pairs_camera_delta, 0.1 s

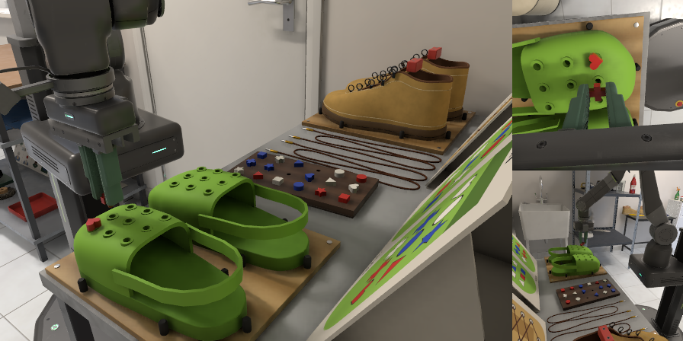R -189 26 529, 3 89 45, -80 -24 55, 18. Camera 365, -4 -89 -45

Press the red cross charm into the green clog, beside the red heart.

position x=+0 y=+15 z=+7 grip=-18
